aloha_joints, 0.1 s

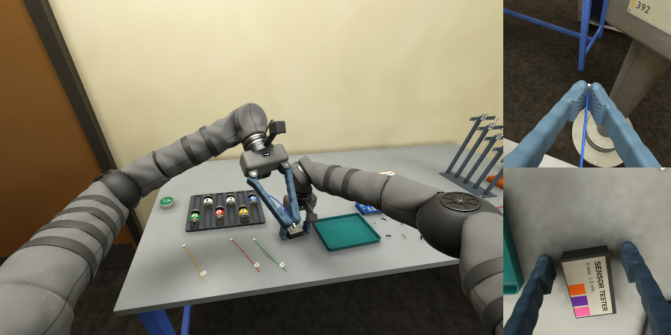R joints 91 0 -112 54 -101 87 -9, 625 26 22, 0 0 -100, -59 81 0, 80. L joints 78 33 -62 93 -80 118 -111, 396 38 303, -66 -56 -50, -63 78 -5, 0. Camera 106 26 599, 81 25 -53, 30 -96 0
[1.361, 0.577, -1.086, 1.622, -1.388, 2.051, -1.943, 0.00, 1.589, -0.006, -1.950, 0.947, -1.767, 1.518, -0.159, 0.64]

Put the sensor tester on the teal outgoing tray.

[1.361, 0.577, -1.086, 1.623, -1.388, 2.051, -1.943, 0.00, 1.586, -0.006, -1.951, 0.949, -1.768, 1.513, -0.156, 0.64]
